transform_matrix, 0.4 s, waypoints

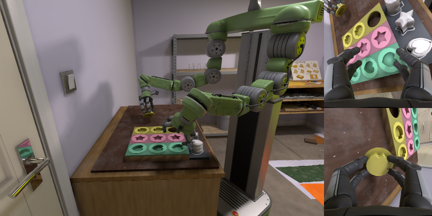R 514 -335 84, 24 62 -75, 64 48 60, 42, tips 19 -30 146, 18 28 146, -18 31 146, -18 -30 146. L 573 40 112, -16 -63 -76, -52 71 -48, 83, tips 18 49 147, 18 -49 147, -18 -49 147, -18 49 147. Base. Camera 965 554 456, -50 -80 -33, -84 54 -3
right matrix: -0.733 0.638 0.236 0.514 0.619 0.482 0.620 -0.335 0.282 0.600 -0.748 0.084; gripper: 0.042; thumb: 0.019 -0.030 0.146; index: 0.018 0.028 0.146; middle: -0.018 0.031 0.146; ring: -0.018 -0.030 0.146
left matrix: -0.840 -0.517 -0.164 0.573 -0.312 0.708 -0.634 0.040 0.444 -0.482 -0.756 0.112; gripper: 0.083; thumb: 0.018 0.049 0.147; index: 0.018 -0.049 0.147; middle: -0.018 -0.049 0.147; ring: -0.018 0.049 0.147
base: 0.000 0.000 0.000

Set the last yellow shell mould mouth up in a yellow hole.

right matrix: -0.485 0.852 0.197 0.533 0.557 0.127 0.821 -0.232 0.674 0.508 -0.536 0.108; gripper: 0.027; thumb: 0.019 -0.023 0.144; index: 0.018 0.019 0.143; middle: -0.018 0.018 0.143; ring: -0.018 -0.018 0.143
left matrix: -0.885 -0.446 -0.135 0.573 -0.142 0.535 -0.833 0.037 0.443 -0.718 -0.537 0.129
